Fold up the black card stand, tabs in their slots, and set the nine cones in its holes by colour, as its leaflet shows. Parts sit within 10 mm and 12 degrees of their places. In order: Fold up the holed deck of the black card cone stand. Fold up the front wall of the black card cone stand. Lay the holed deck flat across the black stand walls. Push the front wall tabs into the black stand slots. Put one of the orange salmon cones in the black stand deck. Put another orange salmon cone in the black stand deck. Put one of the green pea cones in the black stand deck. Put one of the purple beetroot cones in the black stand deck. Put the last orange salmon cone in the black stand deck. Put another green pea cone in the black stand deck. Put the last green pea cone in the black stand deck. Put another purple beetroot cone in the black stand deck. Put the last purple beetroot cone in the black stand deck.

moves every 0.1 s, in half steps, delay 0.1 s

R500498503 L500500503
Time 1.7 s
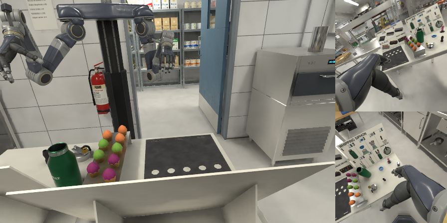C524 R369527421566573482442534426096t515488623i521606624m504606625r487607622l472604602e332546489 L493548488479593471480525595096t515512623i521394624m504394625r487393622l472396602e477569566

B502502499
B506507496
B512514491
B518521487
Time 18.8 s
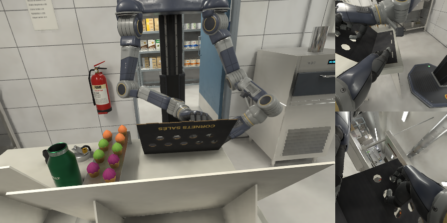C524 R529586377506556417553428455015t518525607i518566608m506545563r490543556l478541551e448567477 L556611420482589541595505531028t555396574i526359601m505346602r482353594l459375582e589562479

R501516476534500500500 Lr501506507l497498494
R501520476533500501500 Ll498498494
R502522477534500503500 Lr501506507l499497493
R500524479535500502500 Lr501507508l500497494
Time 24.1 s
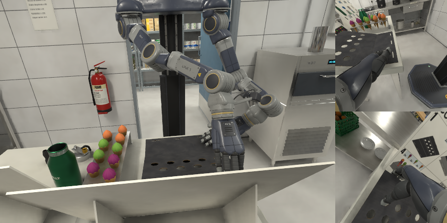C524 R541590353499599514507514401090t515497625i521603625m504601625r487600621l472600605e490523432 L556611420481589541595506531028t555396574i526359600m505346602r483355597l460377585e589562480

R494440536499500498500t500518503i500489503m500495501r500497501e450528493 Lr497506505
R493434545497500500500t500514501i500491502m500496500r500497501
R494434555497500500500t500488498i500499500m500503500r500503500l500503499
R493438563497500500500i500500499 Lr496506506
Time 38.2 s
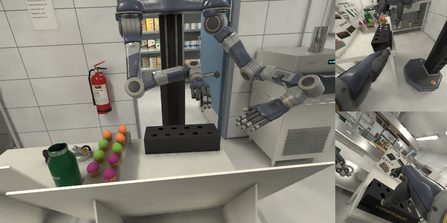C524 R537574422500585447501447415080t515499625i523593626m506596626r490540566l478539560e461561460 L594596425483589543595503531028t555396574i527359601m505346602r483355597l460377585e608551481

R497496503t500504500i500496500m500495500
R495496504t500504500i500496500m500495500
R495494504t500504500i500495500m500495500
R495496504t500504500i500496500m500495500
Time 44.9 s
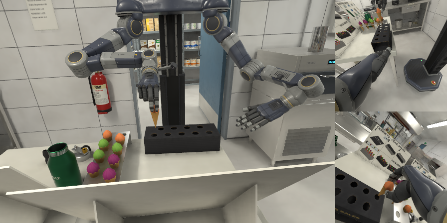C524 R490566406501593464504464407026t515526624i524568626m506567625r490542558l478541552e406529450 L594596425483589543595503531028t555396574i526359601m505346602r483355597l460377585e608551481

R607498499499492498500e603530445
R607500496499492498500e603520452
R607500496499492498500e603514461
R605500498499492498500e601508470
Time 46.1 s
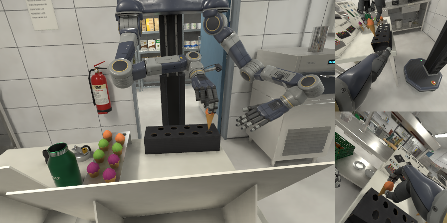C524 R538569404505593463514463408026t515526624i524568626m506568625r490542558l478541552e454538432 L594596425483589543595503531028t555396574i526359600m505346602r483355597l460377585e608551481

R498498501
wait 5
R497498503
hold
hold
hold
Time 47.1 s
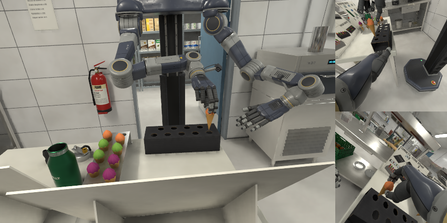C524 R538569404505593463514462408026t515526624i524568626m506568625r490542558l478541552e454538432 L594596425483589543595503531028t555396574i526359600m505346602r483355597l460377585e608551481

R496520501502500496500
R494544500505500493500
R496556501e488518513
R497558503e493514511
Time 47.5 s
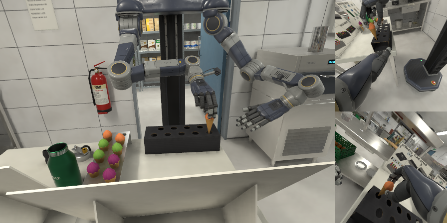C524 R538576403508593465513464408026t515526624i524568626m506568625r490542558l478541552e452540434 L594596425483589543595503531028t555396574i526359600m505346602r483355597l460377585e608551481

R497546503e498512510
R498530501t501504499i500497499r500501500
R500516503t500502500i500499500m500499500r500501500
R497506503t500499500i500501500m500501500r500499500
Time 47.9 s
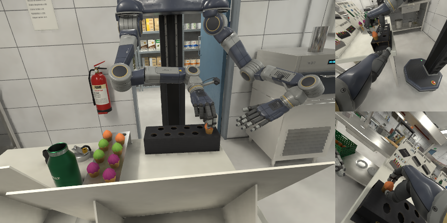C524 R538585403508593465513464408027t515526624i524567625m506567625r490542558l478541552e452543436 L594596425483589543595503531028t555396574i526359600m505346602r483355597l460377585e608551481

Rt500498500i500503500m500503500r500499500
Rt500497500i500504500m500504500
R498498501t500496500i500504500m500505500
Rt500492500i500508500m500508500r500500503l500499502
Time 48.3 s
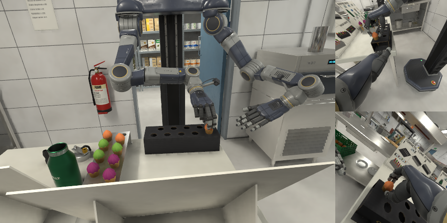C524 R538585403508593465513464408033t515523624i524571626m506571625r490541558l478541552e452543436 L594596425483589543595503531028t555396574i526359600m505346602r483355597l460377585e608551481

Rr500499504l501498503
R498484504l500499505
R496462508
R492446509r500500502l500500503
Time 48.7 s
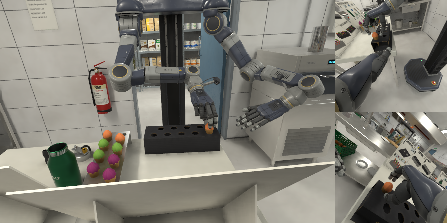C524 R538583404508593465513464408047t515516624i524578626m506578625r490540562l478539556e452543436 L594596425483589543595503531028t555396574i526359600m505346602r483355597l460377585e608551481

R485440510t500499500r500500502e493480485
R461452507500502500500r500500502l501500502e471484490
R429476497500504500500r500500502e439492505
R409492491500506500500r500500502e418496517
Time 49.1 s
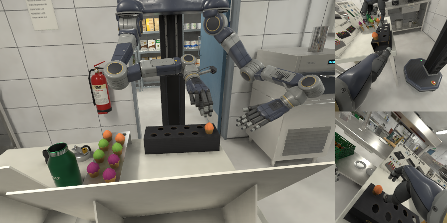C524 R532572405508593465512464407048t515515624i524578626m506578625r490540564l479539559e449540434 L594596425483589543595503531028t555396574i526359600m505346602r483355597l460377585e608551481

R400498490500506500500r500500502e411492525
R399502491501506502500e408488530
R400502490500508503500e409484535
R402502489500508503500e412476538
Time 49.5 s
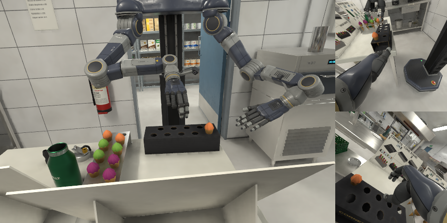C524 R510572402506593465508464407048t515515624i524578626m506578625r490540566l479539560e429538439 L594596425483589543595503531028t555396574i526359600m505346602r483355597l460377585e608551481

R402502489501506502500e411468543
R400502490500506500500e415464551 Li500500499
R400502490498506501500e420460554
R399502488500506503500e425454557 Li500500499
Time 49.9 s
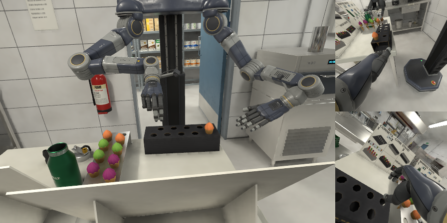C524 R488573400503593464504464407048t515515624i524578626m506578625r490540566l479539560e409532450 L594596425483589543595503531028t555396574i526360601m505346602r483355597l460377585e608551481

R400502487501508502500e434452561 Li501496495
R402502489500508500500e442450565
R403502490500506500500
R421500493501504502500
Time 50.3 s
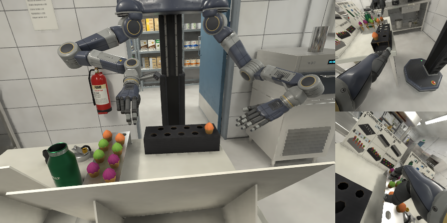C524 R466573397501593464499464407048t515515624i524578626m506578625r490540566l479539560e394521464 L594596425483589543595503531028t555396574i527360601m505346602r483355597l460377585e608551481

R446500495500504503500
R469500497
R483500499
R492500499
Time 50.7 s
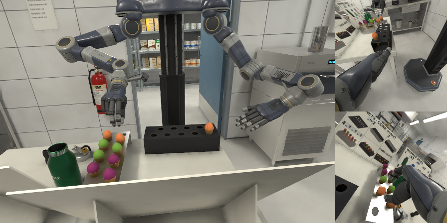C524 R455574396499593464497464407048t515515624i524578626m506578625r490540566l479539560e388515473 L594596426483589543595503531028t555396574i527360601m505346602r483355597l460377585e608551481

R496498501
hold
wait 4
R501500502
hold
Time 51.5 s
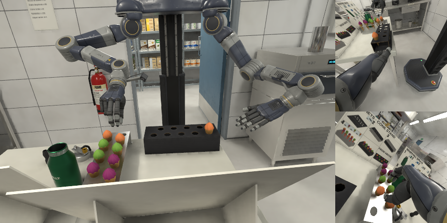C524 R454574395499593464497464407048t515515624i524578626m506578625r490540566l479539560e387514474 L594596425483589543595503531028t555396574i527359601m505346602r483355597l460377585e608551481

hold
R500502503
R502522499e506512492
R500542494e508522494
R500546494e510528497
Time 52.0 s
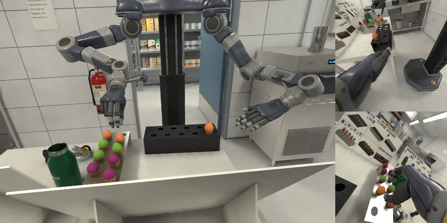C524 R454576395498593464497464407048t515515624i524578626m506578625r490540566l479539560e388516474 L594596426483589543595503531028t555396574i527359601m505346602r483355597l460377585e608551481

R499544493
R500536494
R500524497
R499512498
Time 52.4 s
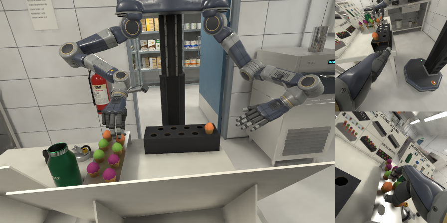C524 R454586393499593464497464407048t515515624i524578626m506578625r490540566l479539560e390522473 L594596425483589543595503531028t555396574i527359601m505346602r483355597l460377585e608551481

hold
hold
Rt500504500i500495500m500496500
Rt500512500i500487500m500488500
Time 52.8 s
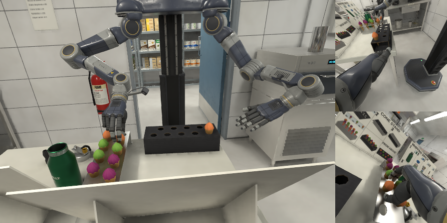C524 R454587393499593464497464407048t515515624i524578626m506578625r490540566l479539560e391523473 L594596425483589543595503531028t555396574i527359601m505346602r483355597l460377585e608551481

hold
Rt500510500i500494500m500495500
R500500503t500503500i500499499m500498500
Rt500501499i499496499m500498499r500500499
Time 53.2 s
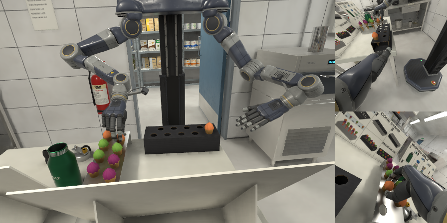C524 R454587393499593464497464407028t515525625i524569626m506568625r490540566l479539560e391523473 L594596425483589543595503531028t555396574i527359600m505346602r483355597l460377585e608551481

Rt501504499i499493499m500496499r500500497l500500497
Ri499493499
R500498503t501506499m500496499r500500497
R500488503m500497499r500500497l501501498
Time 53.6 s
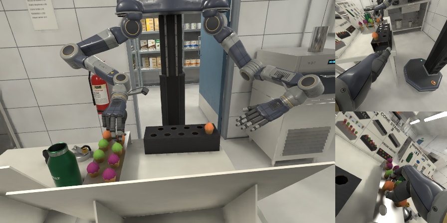C524 R454587392499593464497464407027t515525624i524568626m506567625r490540564l479539557e391523473 L594596425483589543595503531028t555396574i527359600m505346602r483355597l460377585e608551481

R500472503l501501498
R500446503r500500497l501501498e488462489
R504426502l500500498e484448484
R524420506500496500500e494452474
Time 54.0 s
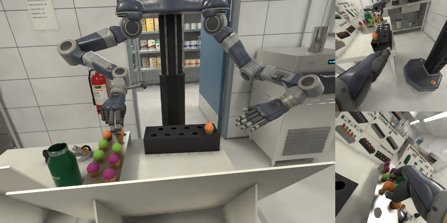C524 R454579393499593464497464407027t515525624i524567626m506567625r490540560l479540555e389519473 L594596426483589543595503531028t555396574i527359600m505346602r483355597l460377585e608551481

R548428514500494500500r500501498l500500498e505470462
R572454520500492500500e520502449
R590482523499490498500e540528435
R600496526497488500500e550540429
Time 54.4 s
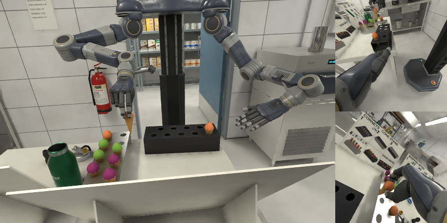C524 R467566396501593464502464407027t515525624i524567626m506567625r490541558l479540553e390513465 L594596426483589543595503531028t555396574i527359600m505346602r483355597l460377585e608551481

R600500526497488500500r500502499l500501500e559544430
R597502525498488501500e567544433
R590502526498488501500e569538442
R564508520499492498500e553528463
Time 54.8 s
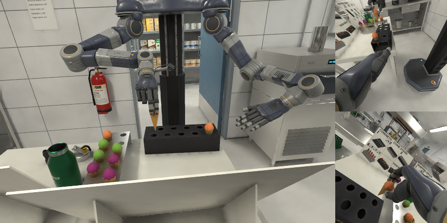C524 R489566401504593463511463408027t515525624i524567626m506567625r490542557l478541552e403522449 L594596425483589543595503531028t555396574i527359600m505346602r483355597l460377585e608551481

R536516512499496498500
R518514506
R507506505500498500500
R503502503
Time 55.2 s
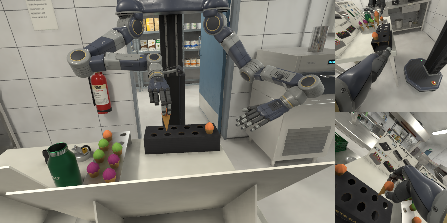C524 R497569403505593463513462408027t515525624i524567626m506567625r490543557l478541552e411527444 L594596425483589543595503531028t555396574i527359600m505346602r483355597l460377585e608551481

hold
R500500503
hold
hold
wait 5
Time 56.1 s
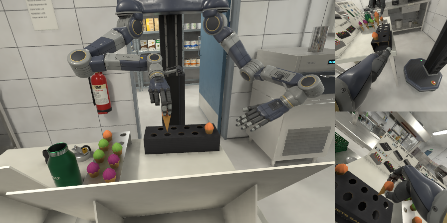C524 R497569403506593463514462408027t515525624i524567626m506567625r490543557l478541552e412528444 L594596425483589543595503531028t555396574i527359600m505346602r483355597l460377585e608551481

R497522503498500501500
R497544503498500504500
R498556501497500503500e508516504
R500558503e508516504
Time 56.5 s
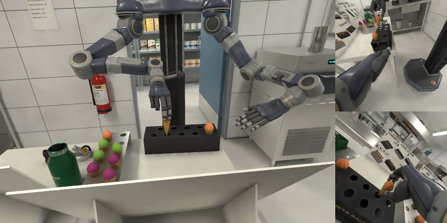C524 R497576403504592462515462409027t515525624i524567626m506567625r490543557l478541552e412530445 L594596425483589543595503531028t555396574i527359600m505346602r483355597l460377585e608551481

R500546503
R500530503t500505499i500497499m500499500
R498514501t500502500i500499500
R498506501t500499500i500501500m500501500 Li500500499
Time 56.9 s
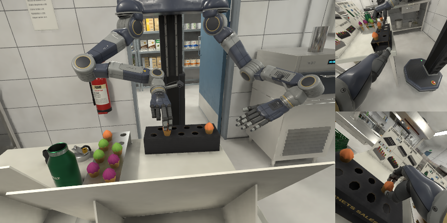C524 R497585403504592461515461409027t515525624i524567626m506567625r490543557l478541552e414533446 L594596425483589543595503531028t555396574i527359600m505346602r483355597l460377585e608552481

Rt500498500i500502500m500502500
Rt500497500i500503500m500504500 Li500500499
Rt500496500i500505500m500505500 Li500496495
Rt500492500i500510500m500509500r500499502l500498502
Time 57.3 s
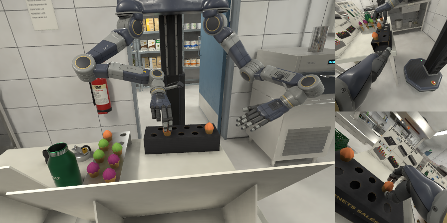C524 R497585403504592461515461409031t515522624i524569626m506569625r490543557l478541552e414533446 L594596425483589543595503531027t555396574i526361603m505346602r483355597l460377585e608552481

Rt500494500r500497504l500499504
R498492504m500505500r500498506
R498472507i499501500l500500503
R496452508r500500504
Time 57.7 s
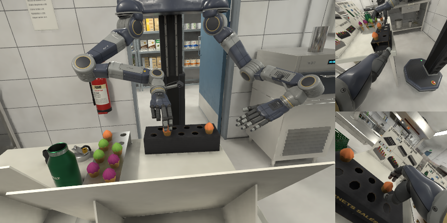C524 R497584403504592461515461409048t515516624i524579626m506578625r490540562l478540556e414533446 L594596425483589543595503531028t555396574i526360601m505346602r483355597l460377585e608552481

R491444508l500500502e489476493
R479448500500502500500r500500502e479468497
R452466480500506500500
R429486463502508499500l501499501
